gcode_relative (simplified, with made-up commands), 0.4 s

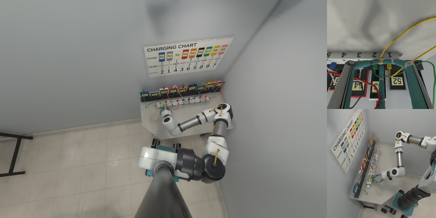R 450 86 52, 69 25 -68, 2 93 37, 9, tips 0 -13 198, 10 5 197, -8 5 197. Base. Camera 37 6 1078, 35 7 -93, 20 -98 0

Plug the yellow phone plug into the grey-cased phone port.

G91 G1 X-1.4 Y0.0 Z0.5 A0.3 B-0.2 C-0.1 S21.0
M100 (thumb) 0.0 -7.9 3.7
M100 (index) 10.7 6.1 5.0
M100 (middle) -13.0 7.0 5.1
